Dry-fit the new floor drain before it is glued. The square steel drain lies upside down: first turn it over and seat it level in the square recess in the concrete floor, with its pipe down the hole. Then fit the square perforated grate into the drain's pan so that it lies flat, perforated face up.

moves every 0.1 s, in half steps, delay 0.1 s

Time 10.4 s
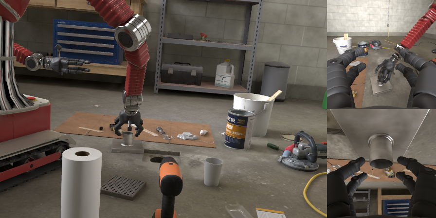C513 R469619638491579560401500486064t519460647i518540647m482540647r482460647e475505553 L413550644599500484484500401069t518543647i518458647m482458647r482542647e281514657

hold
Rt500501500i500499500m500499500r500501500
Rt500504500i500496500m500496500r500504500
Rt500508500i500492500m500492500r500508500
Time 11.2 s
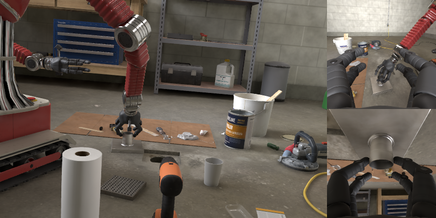C513 R469619638491579560401500486045t519470647i518531647m482528647r482472647e475505554 L413550644599500484484500401069t518543647i518458647m482458647r482542647e281514657

Rt500504498i500495498m500498499r500502499
Rt500511496i500484495m500491496r500509496
R500498500t500519495i500474493m500483493r500517493
Rt500521494i500470491m500480492r500520492
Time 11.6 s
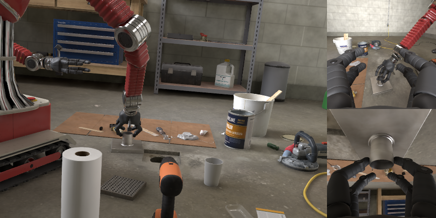C513 R469619638491579560401500486043t519471647i518530646m482518644r482482644e475505554 L413550644599500484484500401069t518543647i518458647m482458647r482542647e281514657

Rm500487495r500513495
Ri500471490m500495498r500505498
hold
hold
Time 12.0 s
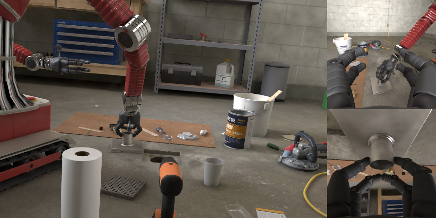C513 R469619638491579560401500486042t519472647i518530646m482506640r482494640e475505554 L413550644599500484484500401069t518543647i518458647m482458647r482542647e281514657

R500472500
R498442500500502500500
R502402500500504500500
R502376498500508500500
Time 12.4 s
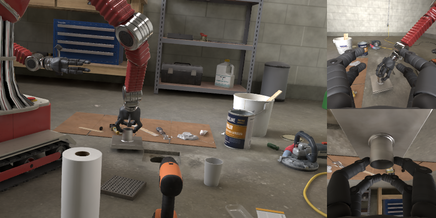C513 R468612638492580560401500487042t519472647i518530646m482506640r482494640e476504550 L413550644599500484484500401069t518543647i518458647m482458647r482542647e281514657

R504364500502510500500
R502360500502514500500
R500364502500516500500
R498364502500516500500 L502498498
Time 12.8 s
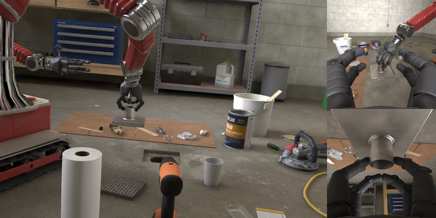C513 R469584638498580560400500496042t519472647i518530646m482506640r482494640e482495535 L413550644599500484484500401069t518543647i518458647m482458647r482542647e281514657

R490362503502516500500 L516494495
R478366504502518500500 L533492495e531502508
R457380507500516502500 L547490494e547500516
R443394510500514502500 L555490492e553500516
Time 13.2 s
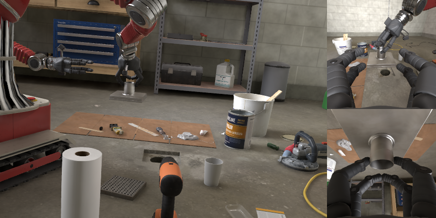C513 R467557639506579560400501509042t519472647i518530646m482506640r482494640e486485528 L418549644599499484484500401069t518543647i518458647m482458647r482542647e284514658

R441424509500510500500 L547490492e545502510
R451452508500508500500 L533492495e530500504
R472476504 L516496497
hold
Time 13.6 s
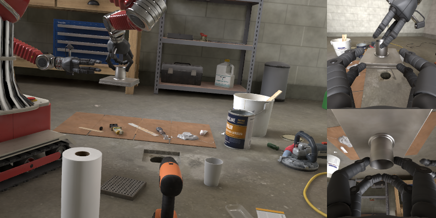C513 R456543640510580560401500516042t519472647i518530646m482506640r482494640e486487531 L427548642599500484484500401069t518543647i518458647m482458647r482542647e294514660

R500496500
L498496500
hold
hold
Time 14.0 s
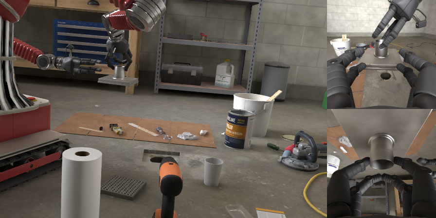C513 R455543641510580560401500516042t519472647i518530646m482506640r482494640e486488532 L427548642599500484484500401069t518543647i518458647m482458647r482542647e294514660

hold
L498498500
hold
hold
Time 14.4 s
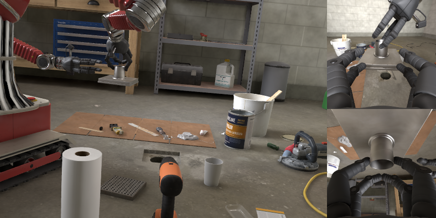C513 R456543641510580560401500516042t519472647i518530646m482506640r482494640e486487532 L427548642599500484484500401069t518543647i518458647m482458647r482542647e294514660

L500496500
hold
L508496499
L520498498500502502500e527492516
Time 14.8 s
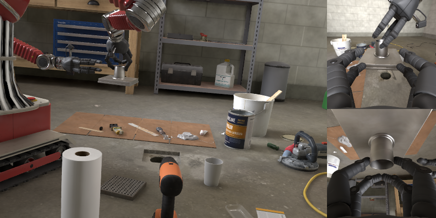C513 R456543641510580560401500516042t519472647i518530646m482506640r482494640e486487532 L427548643599500484484500401069t518543647i518458647m482458647r482542647e294514660

L538498497500504502500e547490518
L555500494500504502500
L565502487
L571504486
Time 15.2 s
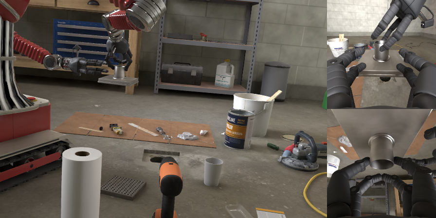C513 R456543641510580560401500516042t519472647i518530646m482506640r482494640e486487532 L436549642598501481481500402069t518543647i518458647m482458647r482542647e303513662

L569504485
L559502489
L543502491
L533500493
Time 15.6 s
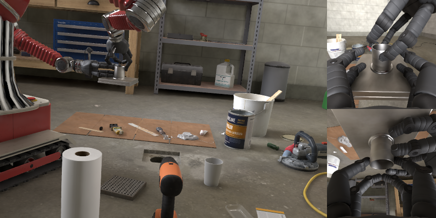C513 R456543641510580560401500516042t519472647i518530646m482506640r482494640e486487532 L450550639598501481481499402069t518543647i518458647m482458647r482542647e317514659

L520500496
hold
hold
hold
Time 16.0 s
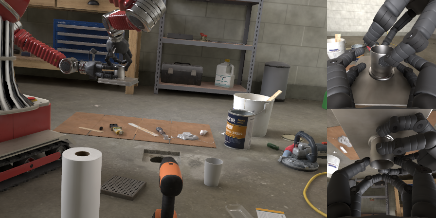C513 R456543641510580560401500516042t519472647i518530646m482506640r482494640e486487532 L454551638598501481481499402069t518543647i518458647m482458647r482542647e322514657

Lt500497500i500503500m500503500r500497500
Lt500493500i500507500m500507500r500493500
Lt500490500i500510500m500510500r500490500
Lt500489500i500511500m500511500r500489500
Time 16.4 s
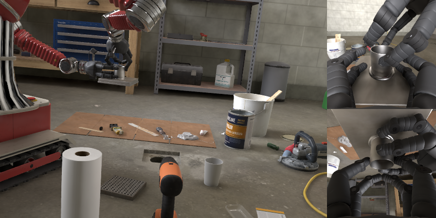C513 R456543641509580560401500516042t519472647i518530646m482506640r482494640e486487532 L453551638598501481481499402060t518538647i518462647m482462647r482538647e322514657

Lt500489500i500512500m500512500r500488500
Lt500498500i500505500m500505500r500495500
Lt500494498i500506498m500507498r500493498
Lt500483495i500522493m500522493r500478493
Lt500473491i500535486m500535486r500464486
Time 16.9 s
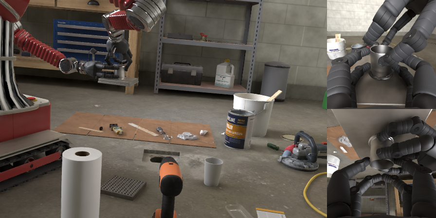C513 R456543641509580560401500516042t519472647i518530646m482506640r482494640e486488532 L453551638598501481481499402044t518530647i518471647m482470647r482530647e322514657

Lt500471489i500539483m500539483r500460483
Lr500461483
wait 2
R500496498t500510497i501485496m500498499r500502499
Rt500499500i500499500m500499500r500501500
Ri500501500m500501500r500499500
Rt500499500
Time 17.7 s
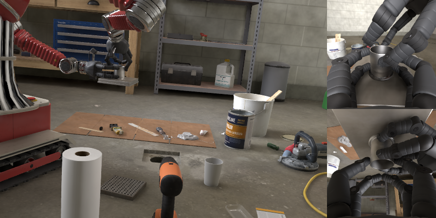C513 R456543641510580560401500516044t519472647i518531647m482507640r482493640e485488532 L454551638598501481481499402041t518529646i518471646m482471646r482529646e322514657

Rm500501500r500499500
Rt500499500i500500499m500501500r500499500
Rt500495500i500503500m500506501r500494501
Rt500492500i500508500m500517504r500483504
Rt500493500i500508500m500523505r500477505
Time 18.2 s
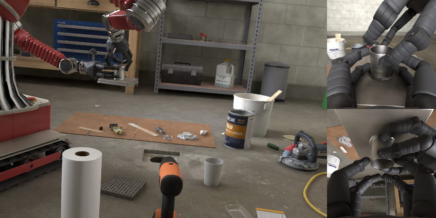C513 R456543641510580560401500516049t519469647i518534647m482509641r482491641e486487532 L453551638598501481481499402041t518528646i518471646m482471646r482529646e322514657

Rt500497500i500504500m500520504r500480504
Rm500513502r500487502 L500494498
Rt500501500i500498500
R500488500i500497500
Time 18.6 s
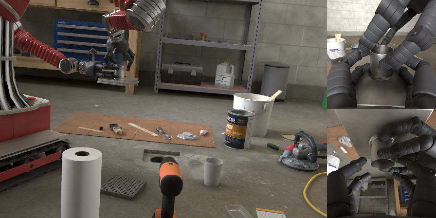C513 R456543641509580560401500516062t519463647i518540647m482533646r482467646e486487532 L453551638598501481481499402041t518528646i518471646m482471646r482529646e322514657

R502470498498498502500i500497500
R508454497493498508500i500497500
R516446495487496515500
R523450494480494523500 L500496500490500501500
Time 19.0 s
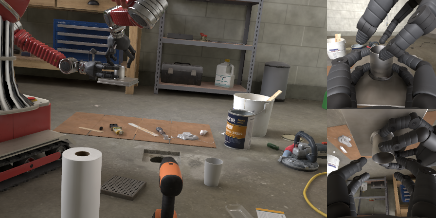C513 R456538640507581558401498515058t519464647i518537647m482535646r482465646e487484532 L453551638598501481481499402041t518528646i518471646m482471646r482529646e322514657

R527458494476494524500 L500496500469500506500
R529466492476494526500 L500494500445500510500
R529474492476494528500 L500494498419500516500
R529478492476494528500 L500494500402498518500
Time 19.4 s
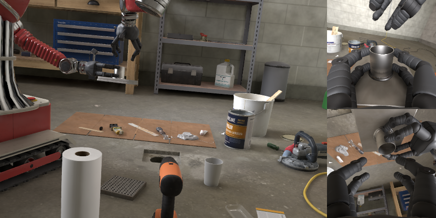C513 R461530639491589544402484513057t519464647i518536647m482535646r482465646e492475534 L453551638598501481482478404041t518528646i518471646m482471646r482528646e323513659

R527482492476494526500 L500496500394498520500
R527486492476494526500 L500496500394500520500
R529488492476494526500 L500494500390500519500
R527490494476494524500 L498494500390498521500
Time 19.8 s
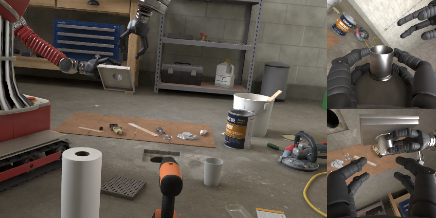C513 R467527637471592527407467513057t519464647i518536647m482535646r482465646e493474539 L454551638598501481490417445041t518528646i518471646m482471646r482528646e326509663

R523490494480494521500 L498496498392498522500
R516492495485496517500 L500494500392500520500
R512494495489496513500 L500494500390500519500
R506496496491498507500 L500494500390500521500
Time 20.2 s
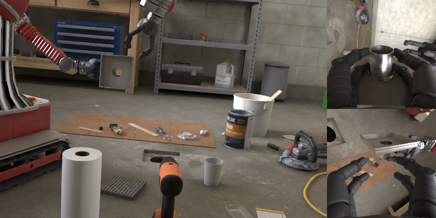C513 R472525635455589512413454515057t519464647i518536647m482535646r482465646e493476546 L453551638598501481505403522041t518528646i518471646m482471646r482528646e329505665

R502496498 L500496498392500522500
L500494498394498520500
L500496500398498520500
L500494500415500515500
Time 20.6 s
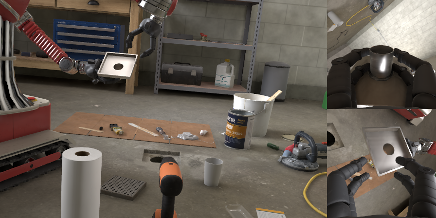C513 R473525635452587509414452516057t519464647i518536647m482535646r482465646e493477548 L453551638598501481516449585041t518528646i518471646m482471646r482528646e331502667

L500494500433500513500
L498496498455500509500
L500496500480500504500
hold
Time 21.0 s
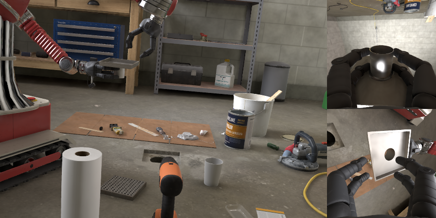C513 R473525635452588509414452516057t519464647i518536647m482535646r482465646e493477548 L453551638598501481519499598041t518528646i518471646m482471646r482528646e333500668

hold
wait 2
L500494498
L500492498
hold
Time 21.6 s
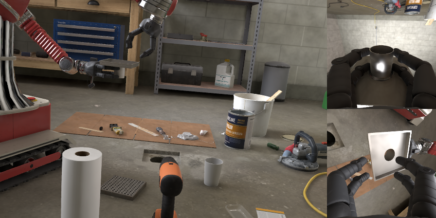C513 R473525635452588509414452516057t519464647i518536647m482535646r482465646e493477548 L454551638598501481519501598041t518528646i518471646m482471646r482528646e333500668

hold
hold
R500508500500498500500t500502500i500498500m500499501r500501501
R500522502t500505500i500495500m500495501r500505501
R500538504500496500500t500505500i500495500m500495500r500505500 Li500539482m500539482r500463484
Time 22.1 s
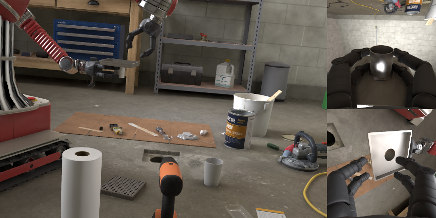C513 R473526635452588508414452516056t519464647i518536647m482535646r482465646e493477548 L454551638598501481519501598041t518528646i518471646m482471646r482528646e333500668

R502544504500496500500t500506500i500495500m500494500r500506500
R502544502500496500500t500506500i500495500m500494500r500506500
R500538500t500506500i500495500m500495500r500505500
R500528500t500506500i500494500m500494500r500506500
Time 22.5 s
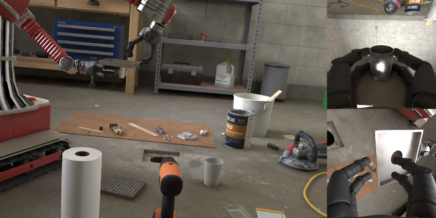C513 R473535635452587507414451513043t519471647i518530647m482528647r482472647e491481550 L454551638598501481519501598041t519528646i518471646m482471646r482528646e333500668

R500518500t500506500i500494500m500494500r500506500
R498508500t500506500i500494500m500494500r500506500
Rt500506500i500494500m500494500r500506500
Rt500506500i500494500m500494500r500506500
